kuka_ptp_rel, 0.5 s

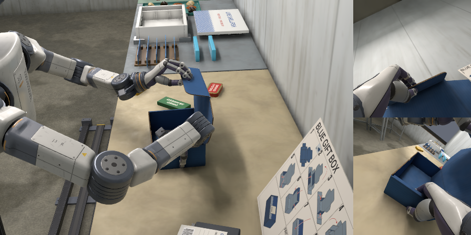R joints 65 25 -72 72 101 -66 -53, 565 -27 20, -10 5 -99, -1 100 5, 4, tips 16 39 123, 24 57 125, 4 58 124, -12 58 120, -26 57 109. L joints 40 45 -57 119 -52 -42 105, 606 98 249, 88 -37 -29, -31 2 -95, 0, tips 16 -41 124, 21 -55 126, 4 -55 125, -13 -55 123, -28 -54 110. Torso joints 650. Base. Camera 419 -1236 843, 10 87 -48, 99 -13 -4

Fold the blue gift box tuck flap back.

R: PTP_REL {A1 0.01, A2 0.10, A3 0.00, A4 0.24, A5 -0.04, A6 0.04, A7 0.14}
R: GRIP(0.0)
L: PTP_REL {A1 -3.17, A2 -2.51, A3 -2.10, A4 -8.68, A5 -28.59, A6 -2.95, A7 20.33}
L: GRIP(33.5)
L: SET_thumb({thumb_x -0.2, thumb_y 24.6, thumb_z 2.8})
L: SET_index({index_x -0.2, index_y -19.2, index_z 0.9})
L: SET_middle({middle_x 0.7, middle_y -17.2, middle_z 0.4})
L: SET_ring({ring_x -0.5, ring_y -21.6, ring_z -0.5})
L: SET_little({little_x -0.1, little_y -22.3, little_z -0.7})
